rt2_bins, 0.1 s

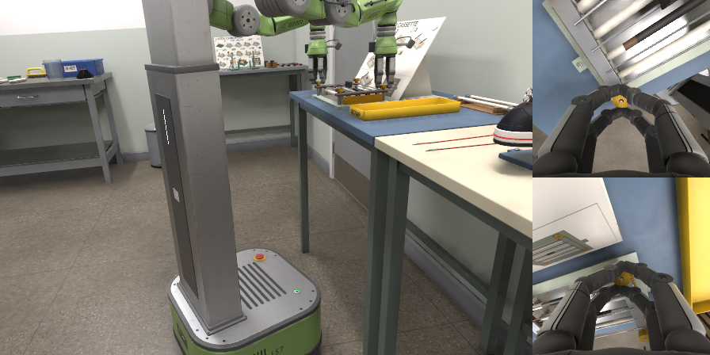R 551 -82 889, 0 0 -100, -61 -79 0, 0, tips 20 1 145, 18 8 147, -18 1 144, -18 -7 147. L 484 187 890, 0 0 -100, -79 -62 0, 0, tips 19 2 144, 18 -4 146, -18 -2 144, -18 4 146. Base. Camera -434 -1000 1055, 46 82 -35, 86 -51 -6

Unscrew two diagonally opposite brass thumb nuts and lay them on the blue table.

0 128 128 128 128 128 173 255 128 128 128 128 128 128 128 128 128 128 129 128 129 128 128 127 128 174 255 128 128 128 128 128 128 128 128 128 128 128 128 128 128 128
